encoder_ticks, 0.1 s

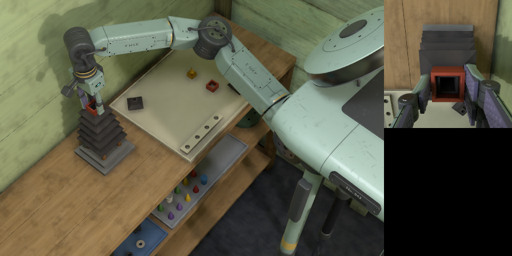R joints 7 110 -85 71 -72 101 -28, 732 306 990, 0 0 -100, 100 9 0, 38. Torso joints 613. Base. Camera -179 793 2247, 42 -41 -81, -70 -71 -1
2124,3301,1080,2859,1227,3196,1726,38,613,0,0,2048

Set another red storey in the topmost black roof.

2124,3301,1079,2859,1226,3196,1726,47,613,0,0,2048
